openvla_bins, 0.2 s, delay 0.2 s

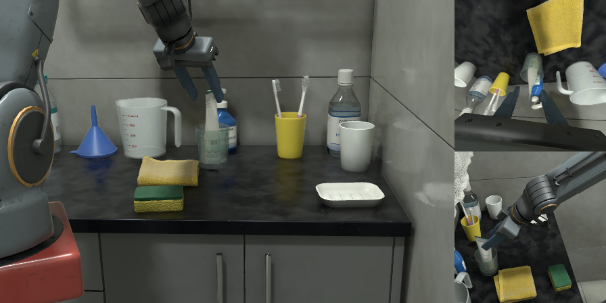R -48 -131 1291, 28 57 77, -91 -10 41, 55. Camera 416, -2 -96 -28

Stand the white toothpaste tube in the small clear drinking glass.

122 117 114 128 128 128 110
